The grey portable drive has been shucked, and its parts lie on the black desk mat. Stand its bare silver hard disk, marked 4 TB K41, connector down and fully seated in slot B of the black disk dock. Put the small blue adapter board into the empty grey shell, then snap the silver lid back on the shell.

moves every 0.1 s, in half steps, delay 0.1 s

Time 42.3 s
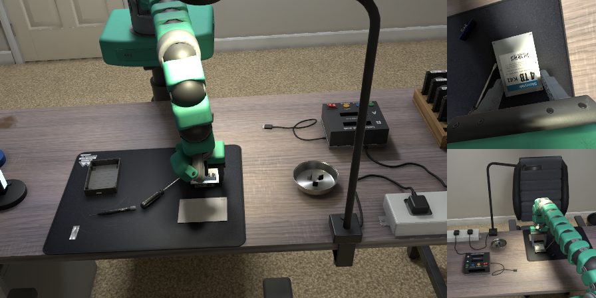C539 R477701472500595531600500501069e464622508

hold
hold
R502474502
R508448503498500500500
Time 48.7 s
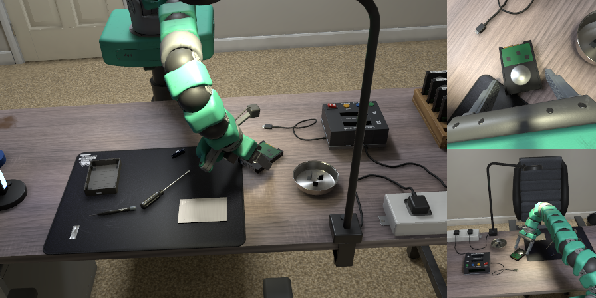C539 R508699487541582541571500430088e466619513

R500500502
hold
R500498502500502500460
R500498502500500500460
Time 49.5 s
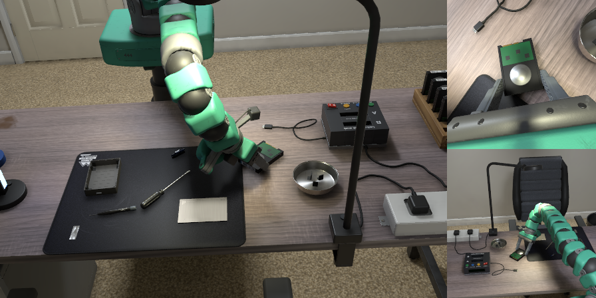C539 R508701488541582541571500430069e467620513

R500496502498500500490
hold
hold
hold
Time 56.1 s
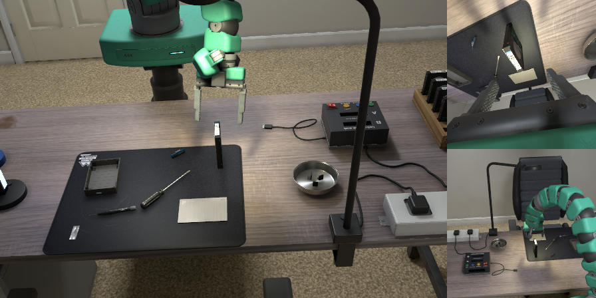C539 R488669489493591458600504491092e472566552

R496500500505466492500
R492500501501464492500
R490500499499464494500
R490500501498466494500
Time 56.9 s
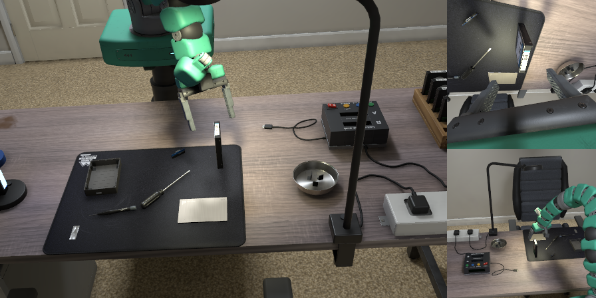C539 R485670489524590463590495544092e441570547

R488502503495464492500
R490502503495464492500
R490502505496464494500
R493502507496464494500e460526503
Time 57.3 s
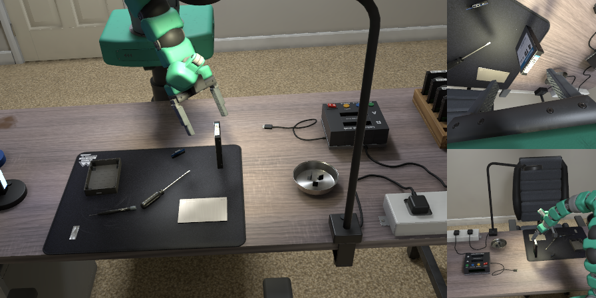C539 R483670489538587468574493567092e426579548

R492500505493464493500e468518497
R488496501494464495500
R488488497494464495500
R492496505496464494500
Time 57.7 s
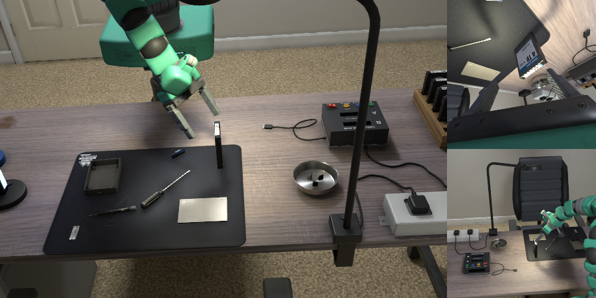C539 R480671490550583476553494585092e417586549

R490500503494464495500
R493498507493464493500
R490498503494464495500
R490500505496464494500
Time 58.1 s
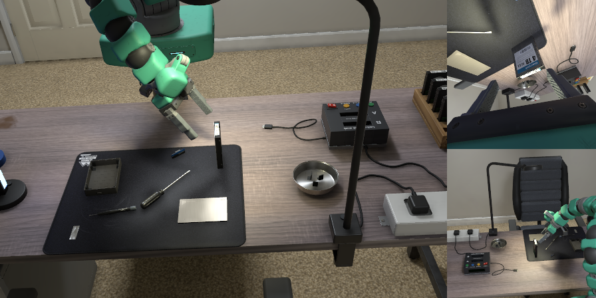C539 R478672490559580487528496596092e415588546

R495498506496466494500
R492496503494472497500e510500479
R494498504496476496500e508496475
R494500502498482498500
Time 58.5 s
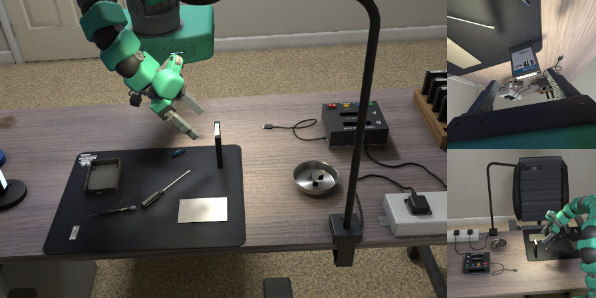C539 R476672491564577498505499600092e417589542

R496498502498488498500
R498498502498494500500
hold
hold
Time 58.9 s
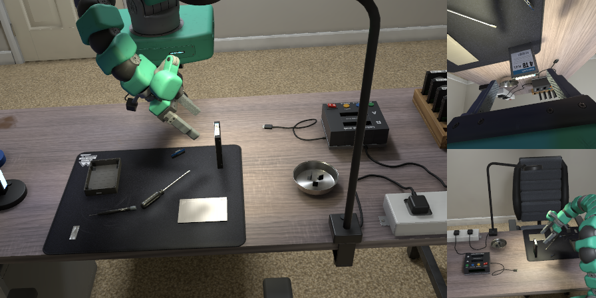C539 R475672491564576502497500600092e418589539

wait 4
R498498502
hold
hold
R500498500
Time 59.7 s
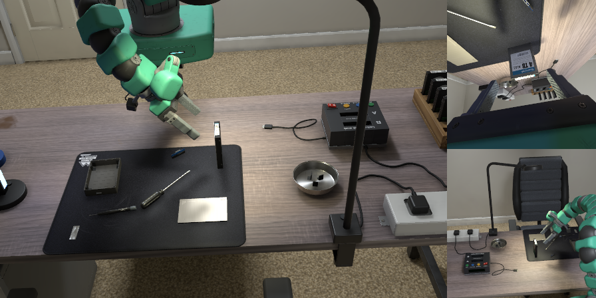C539 R475672491564577502497500600092e418589539

hold
R508504501e503500492
R518514504500498500500e509500483
R526524504e516506479
R528528502500498500500e522512478
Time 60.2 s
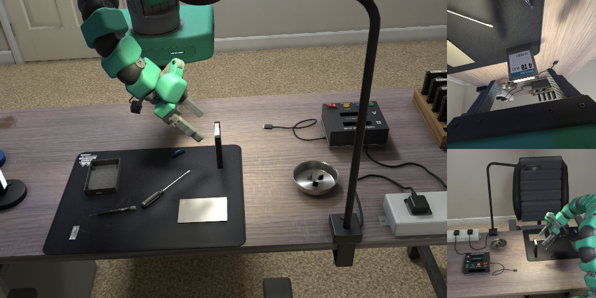C539 R478675492564577503496500600092e420589538

R531530505e523516482
R529530506e519514488
R524522504
R516516499
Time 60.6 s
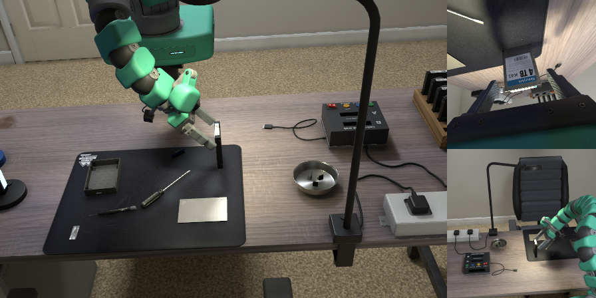C539 R484682493564577504495499600092e425592534

R510508499
hold
hold
R498496500498500500460
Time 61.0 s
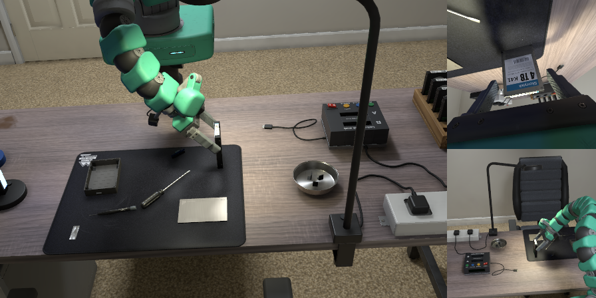C539 R486685493564577504495499600092e427594533

R498496500500500500460
R500496502500500500460
R500498502500500500490
R500498502500500500490
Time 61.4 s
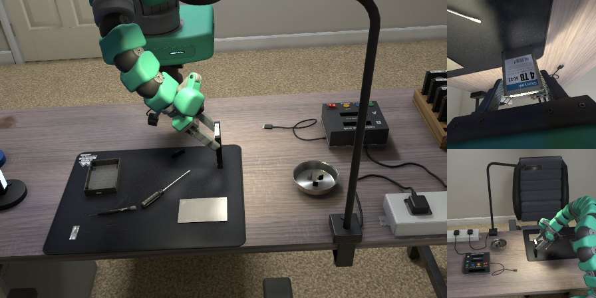C539 R486684493564577503495500600069e426594533

R500498500500500500490
hold
hold
hold
hold
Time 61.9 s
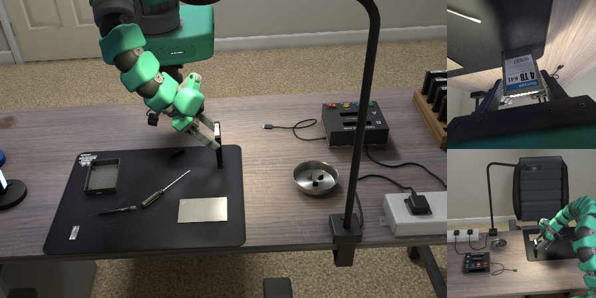C539 R486684493564577503495500600069e426594533

R504476502
R510452503
R516430505500502500500
R524424504502508500500
R541436505502520500500
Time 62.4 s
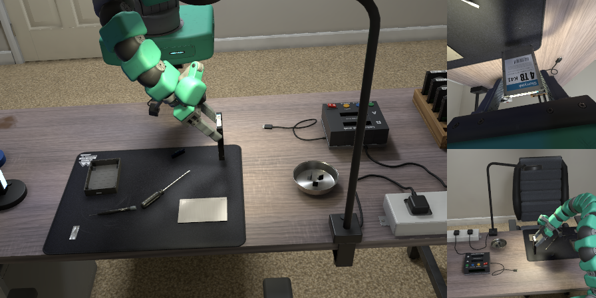C539 R488676493564577502496500600069e427587535

R557452505502528502500
R559472505502534502500
R559484505502536502500
R556486503500536502500
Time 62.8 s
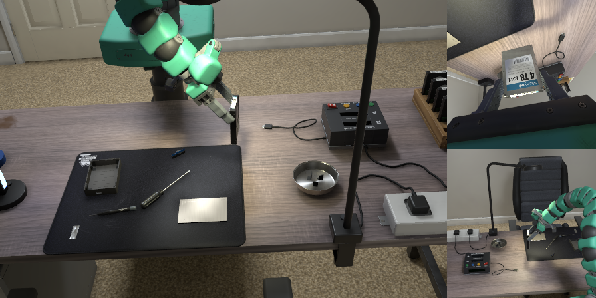C539 R499666494561578491516499599069e432577540

R557488505500536504500
R557488505502536504500
R557490507502536502500
R555490507502536502500
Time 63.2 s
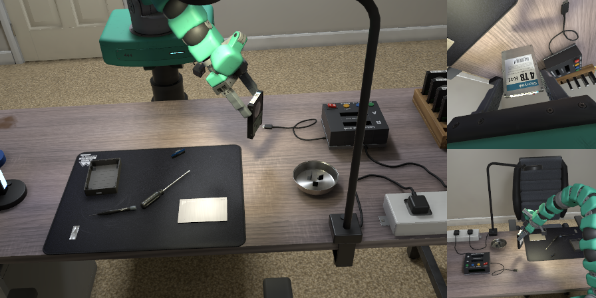C539 R511663495555580476542498591069e447570545

R557486507500536504500
R559488509500534504500
R559488509502534504500
R557490509502534504500
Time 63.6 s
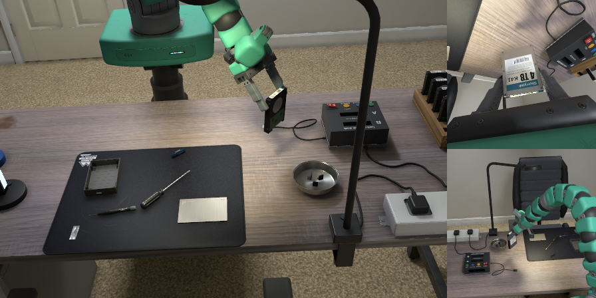C539 R523662496544582463565499576069e468564553

R557490511500534504500
R557490511500532502500e602514562
R557494511502532502500e587524553
R557496511502532502500e578534550
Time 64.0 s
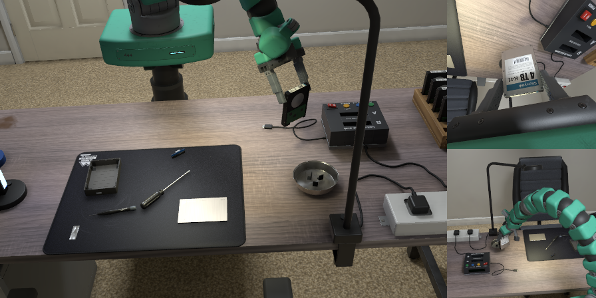C539 R535660498531583454583500556069e493565567

R563496513502530504500
R565498515502532504500e556542525
R571500514502534502500
R573498512500534502500e543538484
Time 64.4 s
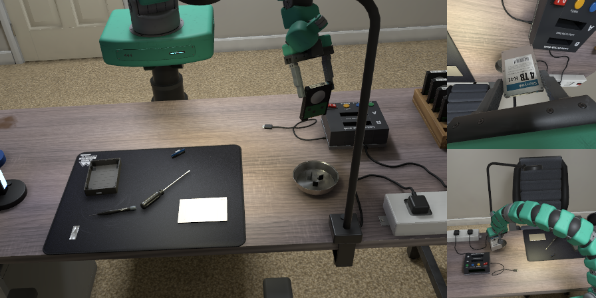C539 R548660501516585450594503534069e509574577

R571500510500532500500e544534472
R567500506500528500500e541540466
R559504505500524500500e539552465
R553512506500518500500e540548475
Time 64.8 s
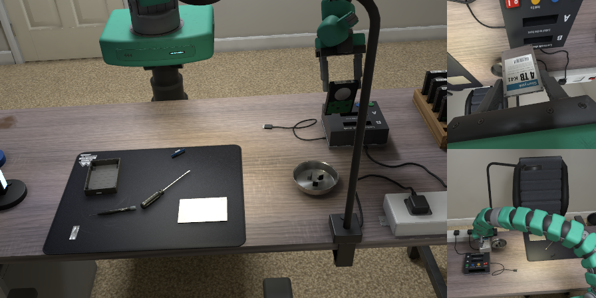C539 R564661504501586448599505511069e519583572

R536514503500512498500e533534485
R522512502500506498500e519522492
R508504499
hold
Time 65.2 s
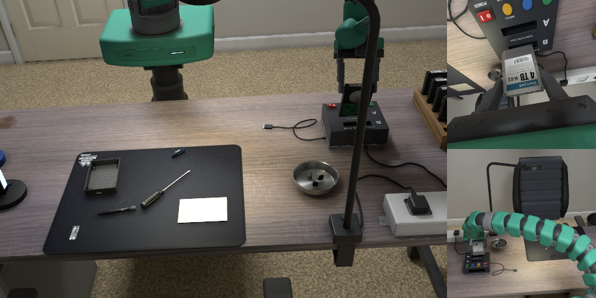C539 R573665505496586449600505501069e525592568

hold
hold
hold
R502500500
R506504498498502502500
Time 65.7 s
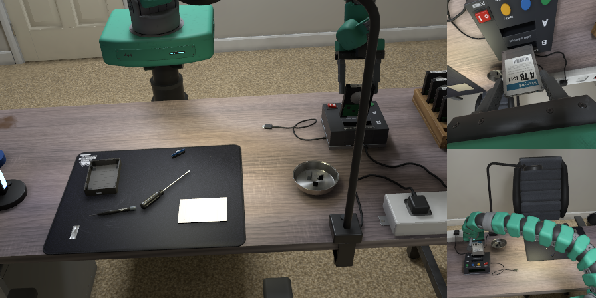C539 R573665505496586449600505501069e526592568

R508504495
R508504495
R506504496
R506504496498502498500
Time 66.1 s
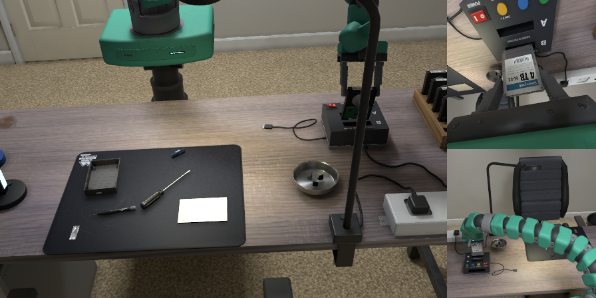C539 R575667504495586448600506500069e527596567

R504504496
R502504498
R502504500
R504502498
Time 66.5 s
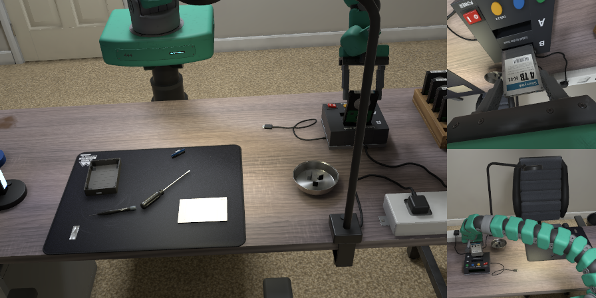C539 R576669503495585448600505499069e528598566

R505498494
R504500496
R500506498496500500500
R500506502494498499500
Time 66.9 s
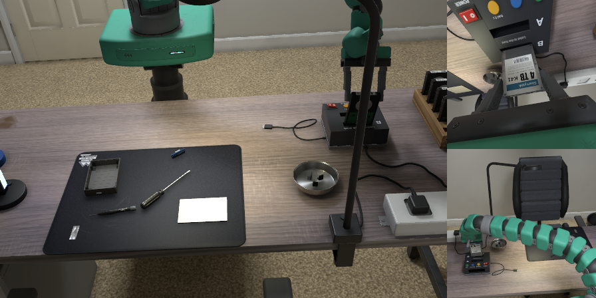C539 R577669502495586449600505499069e528600565

R498506502494498499500
R498504502496500498500
hold
hold
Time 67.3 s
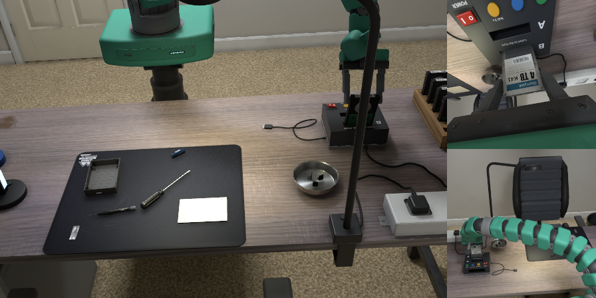C539 R576671503497584446600505501069e528599566

R500498502494500499500
R498500504490500499500
R499504506490500499500
R497506506492500497500
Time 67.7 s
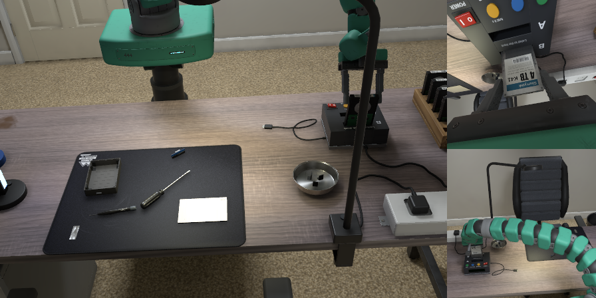C539 R576672503497582442600504501069e528599569

R497506508492502497500
R497510508490502497500
R499516508492500497500
R497516506494500499500
